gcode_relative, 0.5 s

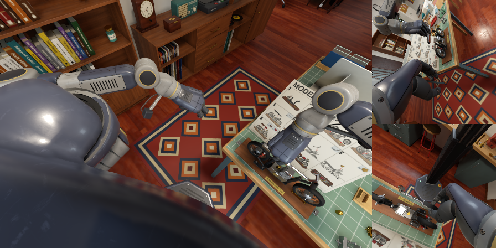R 349 -186 222, 20 -23 -95, -91 33 -27, 3, tips 15 34 124, 16 59 125, 7 45 63, -10 43 56, -22 41 51. L 362 151 234, 36 -7 -93, -7 99 -10, 24, tips 15 -27 124, 24 -66 126, 6 -66 125, -10 -40 66, -22 -39 59. Base. Head 29 62. Camera 67 32 706, 43 23 -87, 48 -88 1

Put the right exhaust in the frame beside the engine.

T1 G91 G1 X-9.1 Y1.1 Z-58.8 A0.0 B0.0 C0.0 S0.0
T2 G91 G1 X0.0 Y0.0 Z0.0 A0.0 B0.0 C0.0 S24.6
